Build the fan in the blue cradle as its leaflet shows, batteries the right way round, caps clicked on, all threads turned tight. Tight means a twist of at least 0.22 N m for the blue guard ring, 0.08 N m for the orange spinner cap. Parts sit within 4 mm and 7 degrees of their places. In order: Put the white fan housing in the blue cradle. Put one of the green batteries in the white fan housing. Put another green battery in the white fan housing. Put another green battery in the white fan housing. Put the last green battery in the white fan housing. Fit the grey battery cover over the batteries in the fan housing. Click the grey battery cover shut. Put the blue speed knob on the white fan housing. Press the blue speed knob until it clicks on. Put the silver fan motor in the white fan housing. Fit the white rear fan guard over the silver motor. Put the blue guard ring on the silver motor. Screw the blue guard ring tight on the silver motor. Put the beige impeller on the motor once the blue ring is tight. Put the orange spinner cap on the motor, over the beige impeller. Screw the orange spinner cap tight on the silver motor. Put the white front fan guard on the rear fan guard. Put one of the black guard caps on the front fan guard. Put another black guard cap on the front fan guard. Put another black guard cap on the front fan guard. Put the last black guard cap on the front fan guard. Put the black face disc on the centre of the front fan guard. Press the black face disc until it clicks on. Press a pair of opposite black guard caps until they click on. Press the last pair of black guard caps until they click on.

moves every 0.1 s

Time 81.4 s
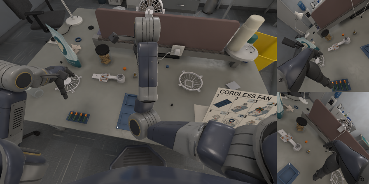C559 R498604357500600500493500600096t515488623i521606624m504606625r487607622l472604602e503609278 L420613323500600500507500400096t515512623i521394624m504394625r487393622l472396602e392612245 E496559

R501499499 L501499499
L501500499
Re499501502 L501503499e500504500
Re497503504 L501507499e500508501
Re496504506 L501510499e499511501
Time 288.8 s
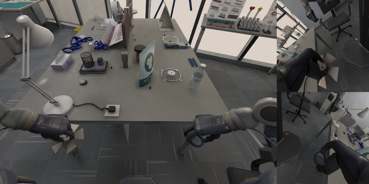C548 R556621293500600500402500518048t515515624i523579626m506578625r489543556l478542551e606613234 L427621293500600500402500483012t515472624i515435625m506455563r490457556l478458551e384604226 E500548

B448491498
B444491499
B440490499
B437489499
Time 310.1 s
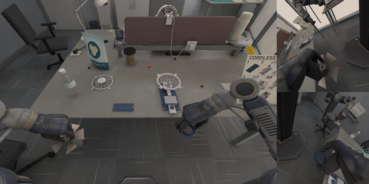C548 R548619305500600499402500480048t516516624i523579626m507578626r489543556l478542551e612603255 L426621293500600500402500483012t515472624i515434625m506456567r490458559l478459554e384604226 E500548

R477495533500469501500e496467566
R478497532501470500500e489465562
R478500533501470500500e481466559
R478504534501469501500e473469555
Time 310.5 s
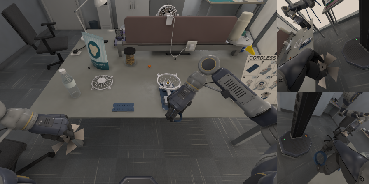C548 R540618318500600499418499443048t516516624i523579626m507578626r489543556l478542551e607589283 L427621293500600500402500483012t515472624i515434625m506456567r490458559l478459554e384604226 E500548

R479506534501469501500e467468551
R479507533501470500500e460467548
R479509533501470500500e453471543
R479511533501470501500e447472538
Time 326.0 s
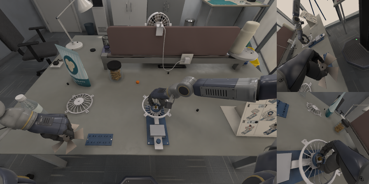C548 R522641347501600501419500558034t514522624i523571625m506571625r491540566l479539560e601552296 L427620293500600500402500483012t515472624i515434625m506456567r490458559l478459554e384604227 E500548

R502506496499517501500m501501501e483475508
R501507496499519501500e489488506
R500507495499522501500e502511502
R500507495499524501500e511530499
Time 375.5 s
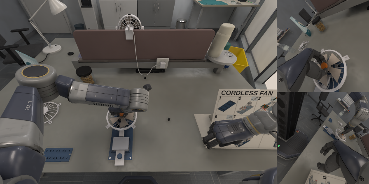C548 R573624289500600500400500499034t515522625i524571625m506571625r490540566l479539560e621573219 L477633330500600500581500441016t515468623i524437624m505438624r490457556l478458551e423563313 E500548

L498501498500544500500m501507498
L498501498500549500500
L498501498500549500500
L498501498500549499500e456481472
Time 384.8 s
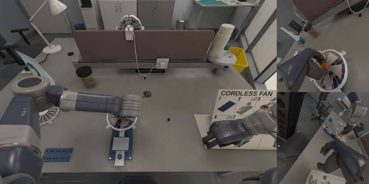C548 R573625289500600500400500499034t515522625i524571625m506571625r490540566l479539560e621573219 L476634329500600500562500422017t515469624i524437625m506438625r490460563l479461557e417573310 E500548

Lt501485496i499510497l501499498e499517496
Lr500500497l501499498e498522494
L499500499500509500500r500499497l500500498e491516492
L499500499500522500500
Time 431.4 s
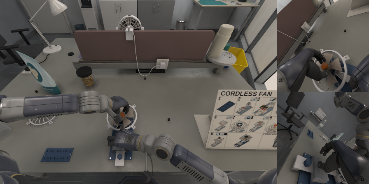C548 R472646295455587521414451517026t515528623i524569625m506569625r490540566l479539560e584629246 L476635329500600500439500421030t515475625i524431625m506431625r490460566l478461560e387563288 E500548

Rt500492502 Lt500494500i500505500m500505500
Rt500491502
Lt500494498i499503499m500503499r500500499
Rt500490501 Lt501488496i499505498m500505497r500500497l501500497
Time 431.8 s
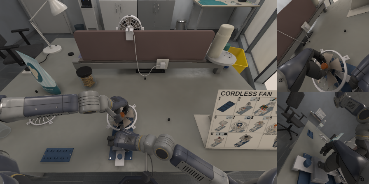C548 R472646295454587521414451517027t515528624i524569625m506569625r490540566l479539560e584629246 L476635329500600500439500421020t515471625i524436625m506435626r490460566l478461560e387563288 E500548

Rt500489501 Lt501483495i499507498m500508497
Lt501485495i499507498r500500497
Rt500489502 L500499499500504500500i499508498r500500497l501499497
Rt500488502 L500499499500515500500m499508497
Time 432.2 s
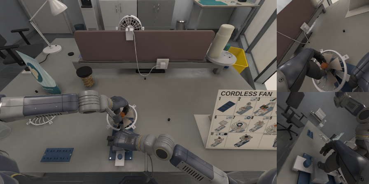C548 R472646295454587521414451517027t515527624i524569625m506569625r490540566l479539560e584630246 L476635329500600500437500422017t516468624i524437625m506435625r490460562l479461556e387563288 E500548

L500500500500523500500t501486496r500500497
L500500500500526500500r500499497l500500498
Rt501487501 L500499500500526500500e502492501
L500499500500525500500t497486496m501506498r500499497l500500498e496518497
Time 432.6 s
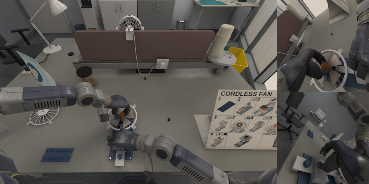C548 R472646295454586521415451517028t515526624i524569625m506569625r490540566l479539560e584630246 L476635329499600500412499453016t520468624i524437625m505438624r490460559l479460553e387555288 E500548

L500499500500528499500
Rt500486502 L500498499500534499500t493486495r500499498l500499498
L500499499500537500500e508530508
L501499499500541500500
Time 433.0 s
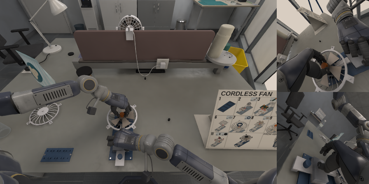C548 R472645295454586521415451517029t515525624i524569625m506569625r490540566l479539560e584630246 L476635329500600500400500494015t521468624i524437625m506438624r490459557l478459551e388569289 E500548

Rt501486502 L501499499500547500500t490487495r500498499l500499499e526516525
L501499500501550500500
L501499500501550500500t486489496e538502532
Rt501485501 L501500501500550501500i499503499m500508497
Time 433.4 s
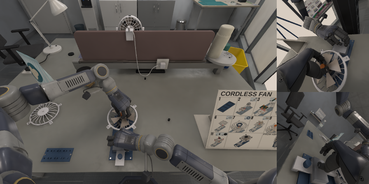C548 R472646296454586521415451517029t514525625i524569625m506569625r490540566l479539560e585630246 L476635329501600500427501568010t521464623i523443623m506437625r490457556l478458550e400574300 E500548

L501500502501550501500e545494530
L503500502501550500500
Rt502485501 L504500502501549500500t495490496m500506498e543489521
L504500501501541501500
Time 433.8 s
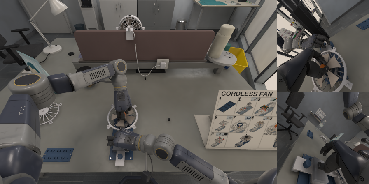C548 R472645295454586521415451517029t514525624i524569625m506569625r490540566l479539560e585630246 L476635329501600499490501599007t524463622i522443623m506438624r490457556l478458550e418571310 E500548

L504500500501531501500
L504499500501519500500t492490497i500502500m500506498
hold
Rt502484502
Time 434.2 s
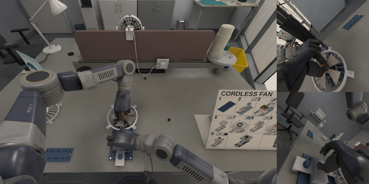C548 R472645295454586521415451517029t515525624i524569625m506569625r490540566l479539560e585630246 L476635329501600499512501599002t526458621i523444624m506439624r490457556l478458550e424570313 E500548

Lt491495499m500506499
Lt490498500i500501500m500505499
Lt493500500i500499500m500503499r499500501l500500501
Lt491508502i501493501m500497500r500502503
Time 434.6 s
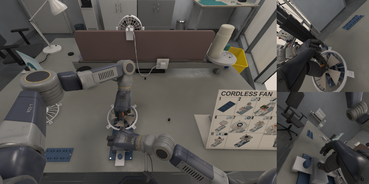C548 R472645295454586521415451517029t515525624i524569625m506569625r490540566l479539560e585630246 L476635329501600499513501599003t527459622i523443624m506439624r490457556l478458551e424570313 E500548

Rt502485501 Lt490517502i501486501m500490500r500501505l501502505
Lt490520503i501485502m500488501r500502506l501503508
Lt488521502i500489501m500490501
Lt491512500r500500502
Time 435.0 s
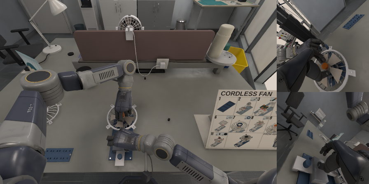C548 R472645295454586521415451517028t515526624i524569625m506569625r490540566l479539560e584630246 L477635329501600499513501599038t516480625i524427626m506427625r490459563l478461558e424570313 E500548

Lt497503500r500500502
Lt500499500r500500502
Lt502497500r500500502
Rt502484501 Lt501498500r500500502
hold
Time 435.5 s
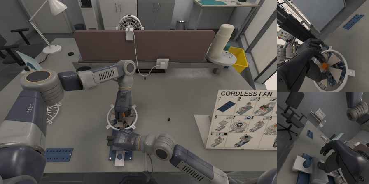C548 R472645295454586521415451517029t515525624i524569625m506569625r490540566l479539560e584630246 L477635330500600500513500599039t515480624i523426626m506426625r490459565l479461559e424570313 E500548

Lr500501501
Rt502484502
R501505498 L500496499500499500500
R501503498t502484502 L500490499500496500500
R501500499 L500487499500488500500e490494497
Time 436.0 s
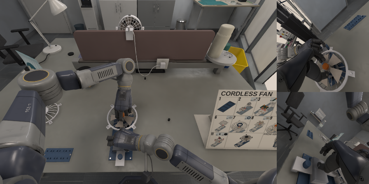C548 R472645295454586521415451517031t515523625i524569625m506569625r490540566l479539560e584630246 L477632329500600500508500600039t515480624i523426626m506426625r490460566l479461559e424569312 E500548

R501497499 L500488499500477500500e482496494
R501493499 L499490499500472500500e478500492
R501487499t501491500 L499492499500475500500e480501492
R508479497t499500500 L500494499500481500500e486501494
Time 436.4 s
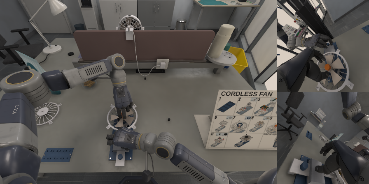C548 R472642295455587521414451517043t517511626i524569625m506569625r490540566l479539560e583630246 L476629329500600500474500597039t515480624i523426626m506426625r490460566l479461559e415568309 E500548

R524473495t498511499e518491498 L500495499500487500500e490500495
R536469495t498513499e530485496 L501497499500492500500e494500497
R539468494e532481495 L501499499
R538467493t500505499
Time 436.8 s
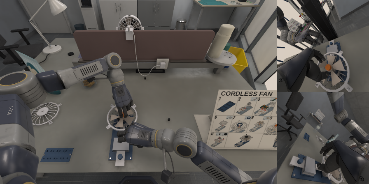C548 R487627293455587521414451517031t515523625i524569625m506569625r490540566l479539560e594624244 L476627329500600500461500592039t515480624i523426626m506426625r490460566l479461559e412568308 E500548

R538468493
R534471494
R529475495
R522481495
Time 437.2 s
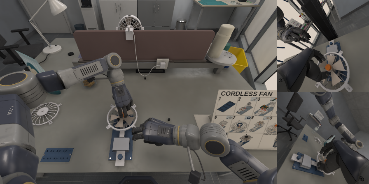C548 R501615291455587521414451517030t515524624i524569625m506569625r490540566l479539560e606613239 L476627329500600500461500592039t515480624i523426626m506426625r490460566l479461559e412568308 E500548

R514487497
R508493498
R503497499
hold
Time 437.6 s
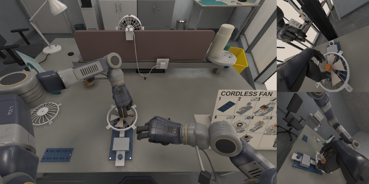C548 R504612290455587521414451517030t515524624i524569625m506569625r490540566l479539560e609610236 L476627329500600500461500592039t515480624i523426626m506426625r490460566l479461559e412568308 E500548

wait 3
R500500499
hold
hold
R500500499 Lt500501500i500499500m500501500
Lt500508501i499491501m499510495
Lt500519501i496479501m499522479
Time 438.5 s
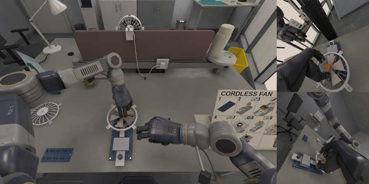C548 R505613291455587521414451517030t515524624i524569625m506569625r490540566l479539560e609610236 L476627329500600500461500592042t515484625i523421626m506432623r490460566l479461559e412568308 E500548

Lt500527500i495472499m500528460
Lt500525498i494477497m501519456
R500500499 Li495488497m501508471
Lm501501490
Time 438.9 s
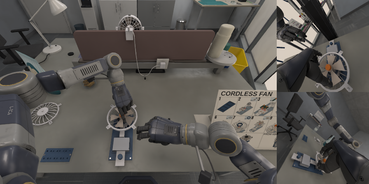C548 R505613291455587521414451517030t515524624i524569625m506569625r490540566l479539560e609610236 L476627329500600500461500592070t515511623i516395624m506457576r490460566l479461559e412568308 E500548

Lm500500497
hold
R507500508500500499500 L490499500500493500500t500487501i499508501
R520499522499499497500 L473497503500481500500t500484500i499511502m500500499
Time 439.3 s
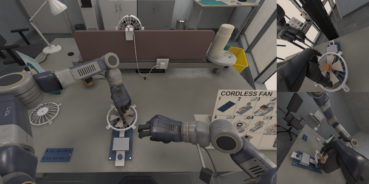C548 R507613293456587520414452517030t515524624i524569625m506569625r490540566l479539560e609609237 L473627330500600500454500589063t515505624i515399625m506456575r490460566l479461559e410568307 E500548

R529498532499498496500 L459498505500471499500t500485498i500514501e456500472
R531498535499498495500 L454500505500467499500t500490492i500513493e453500464
R533497526499498494500e507490513 L453502504500466500500t501488485i500511490e457501461
R536497512499497494500e507490502 L453502504500466500500t501490485i501511483e462501459
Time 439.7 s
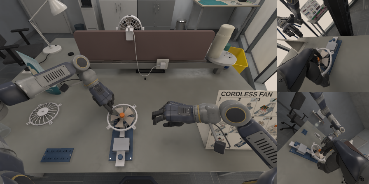C548 R522612306462591517410459514030t515524624i524569625m506569625r490540566l479539560e613604243 L454628332500600500417500556036t516488614i515417617m506456574r490460566l479461559e391568292 E500548

R539497497498497493500 L453502505500466500500t501488490i501510488e467503458
R541498485498496491500 L453501505500466500500t502485496i502510493e472501458
R541502477497496490500 L453502504500467500500i501510498e477500460
R540505474496496490500 L453503505500466500500t501493500i501508500e481500461
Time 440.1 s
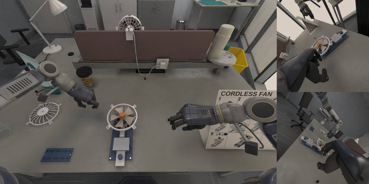C548 R540612299473595512405472510030t515524624i524569625m506569625r490540566l479539560e616598234 L433629335501600500400501508015t518473607i517430608m506456574r490460566l479461559e378569273 E500548

R539509475496495489500 L453502505500466500500t499504499i500502499m500500499e484500460
R538514476496495489500 L453502505500466501500t499507499i500503500m500499500e488500464
R538518480496496489500 L454503505500466501500t500501500i501504500m500500501e491499467
R540520487496496489500 L454504505501467500500m500500501e493496470
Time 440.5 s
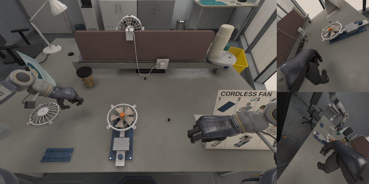C548 R558619291488599506401487505030t515524624i524569625m506569625r490540566l479539560e616593222 L412630338500600500410500457016t517476607i518434608m506456574r490460566l479461559e372569257 E500548

R539519492495496490500 L454505505501467500500
R533516494496496491500 L454507506500466501500t501496500i500501500
R525511495497497493500 L454509506500466501500t500497499i500503499m500500499r500500499e498496482
R517507496498498496500 L453511505500466500500i499500500r500499500e498491485
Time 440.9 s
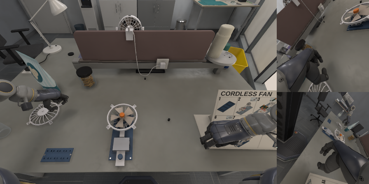C548 R571625288499600500400499500030t515524624i524569625m506569625r490540566l479539560e617590220 L392634340500600500443500418010t518472606i518437607m506456574r490460566l479461559e370567246 E500548

R510504497499499498500e501497499 L453511505501466500500t500499499i500502499
L454510505501466501500t500499500i500499500r500500501
L454509505500466501500m500500501
R500501499 L454512505500466500500
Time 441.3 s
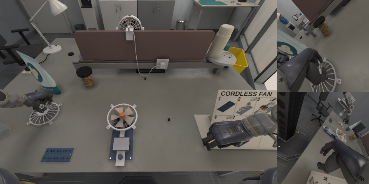C548 R573625288500600500400500500030t515524624i524569625m506569625r490540566l479539560e617589220 L374638342500600500485500401009t517470606i518436607m506456574r490460566l479461559e370561244 E500548

L458509505500469501500
L465508504500474501500
L476507503501482501500
L488509501500491501500
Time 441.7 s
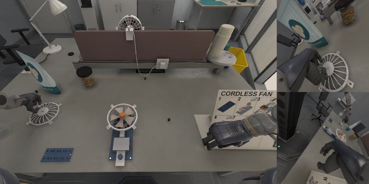C548 R573625288500600500400500500030t515524624i524569625m506569625r490540566l479539560e617589219 L358643344500600500525500403009t517470606i518436607m506456575r490460566l479461559e371556249 E500548

L496508500500496500500
R500500499 L500504500500499500500
hold
hold
hold
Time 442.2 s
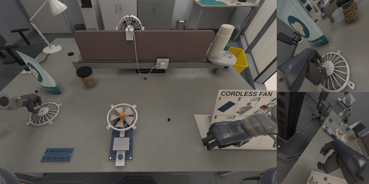C548 R573625288500600500400500500030t515524624i524569625m506569625r490540566l479539560e617589219 L357645345500600500527500404009t517470606i518436607m506456575r490460566l479461559e371557251 E500548

hold
hold
hold
R501500499
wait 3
L499508498e500503503
L498516497
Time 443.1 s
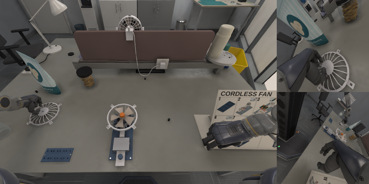C548 R573626288500600500400500500030t515524624i524569625m506569625r490540566l479539560e617590219 L357648344500600500526500404009t517470606i518436607m506456575r490460566l479461559e371557251 E500548

L499517498
L500514499
L501510499
L500506499
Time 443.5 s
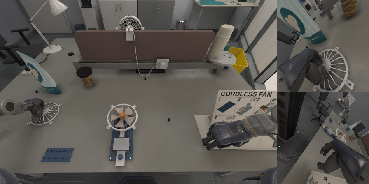C548 R573626288500600500400500500030t515524624i524569625m506569625r490540566l479539560e617590219 L357653344500600500527500404009t517470606i518436607m506456575r490460566l479461559e371562252 E500548

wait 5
L501499499
hold
hold
hold
Lt500495500i500504500
hold
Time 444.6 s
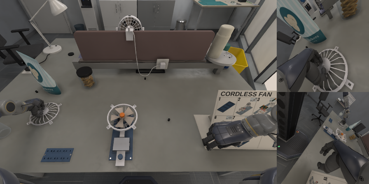C548 R573626288500600500400500500030t515524624i524569625m506569625r490540566l479539560e617589219 L357654344500600500527500404008t517470606i518436607m506456575r490460566l479461559e371562252 E500548

Li500505500
Li500505500
Lt500499500
Lt500499500i501505500
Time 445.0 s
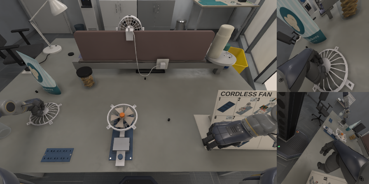C548 R573626288500600500400500500030t515524624i524569625m506569625r490540566l479539560e617589219 L357654344500600500527500404001t517465606i518442608m506456575r490460566l479461559e371562252 E500548

Lt500498500i501505500
Lt500499500i500501500
Lt500499499i500501499m500500499r500500499
Lt500497498i500503498m500500497r500500497l501499498
L502494499
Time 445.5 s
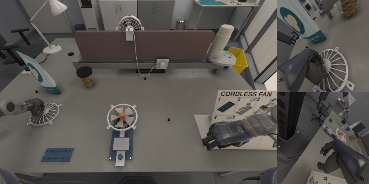C548 R573626288500600500400500500030t515524624i524569625m506569625r490540566l479539560e617589219 L357653344500600500527500404000t517464606i519444608m506456573r490460565l479461558e371562252 E500548

L504484499t501497498i501504498m500500497r500500497l501500497
L512479498500503500500t501496498m500500497r500500497l500500498e501481496
L525480496500510500500m500500497r500500497l500500498e500486492
L536483494500515500500t500497499m500500497r500500497l500500498e499493488
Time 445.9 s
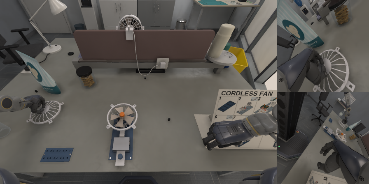C548 R573625288500600500400500500030t515524624i524569625m506569625r490540566l479539560e617589219 L363646343500600500520500402000t518465606i519445608m506456570r490460562l479461556e371555250 E500548

L540484494500516500500m500500497l500499498e499495489
L542487494500516500500m500500497r500499498e500495493
L543486495500516500500t500496498l500499499e500496494
L543486495500517499500m500499498l500499499e500497495
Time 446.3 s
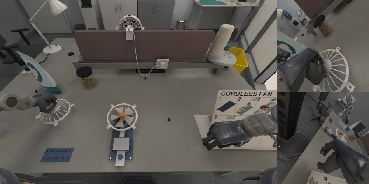C548 R573626288500600500400500500030t515524624i524569625m506569625r490540566l479539560e617589219 L383639341499600500492500400000t517465606i519445608m506456566r490459559l479459554e371553246 E500548

L543486494500517499500t501496498r500499499
L543486493500516500500i500504498r500499498
L543486494500516500500e501495503
L543486495500516499500t500497499i500502499m500500501r499500500e501498506
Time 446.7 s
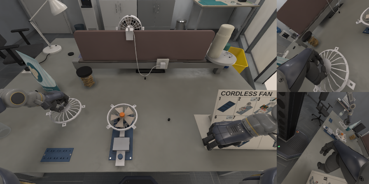C548 R573625288500600500400500500030t515524624i524569625m506569625r490540566l479539560e617589219 L402633339499600500468500405000t518465606i519445608m506455565r490458558l478459553e371551246 E500548

L543486495500516499500m500501502r500500502l501501501e501498507
L542486494500516500500
L542486494500516500500
L543487494500516499500
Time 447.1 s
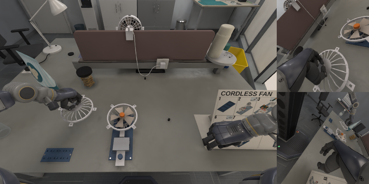C548 R573625288500600500400500500030t515524624i524569625m506569625r490540566l479539560e617589219 L420627337499600500446500416000t517464606i519444608m506456567r490458560l479460554e372550250 E500548

L543489494500517499500e502501516
L543491494500517500500e504499521
L544494494500516500500e505501524
L545497493500516499500e506505526
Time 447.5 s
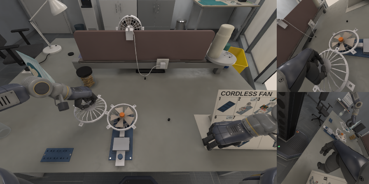C548 R573626288500600500400500500030t515524624i524569625m506569625r490540566l479539560e617589219 L440624334500600500427500432000t517464606i519444608m506456567r490458560l479460554e373550258 E500548

L544499494500517499500e507506528
L544499494500517500500
L544499494500517500500
L544499493500517500500e514508533
